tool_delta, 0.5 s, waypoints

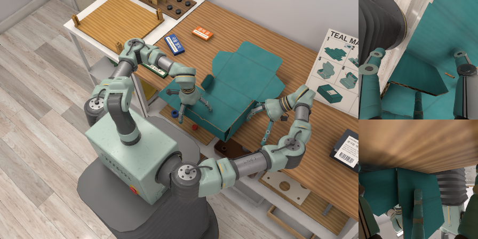R 144 1293 849, -85 53 -3, -24 -43 -87, 137, tips 0 -111 126, 97 56 127, -5 3 146. L -96 1334 954, 3 100 3, -32 -2 95, 142, tips 0 83 147, 71 -41 147, -71 -41 147. Base. Camera 1346, -10 83 56, 99 12 0

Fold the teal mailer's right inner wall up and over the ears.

R465531507497475504505t500500500i500500500m492505503 L502500512502504501492t500495501i500501500m509505504 B500500500
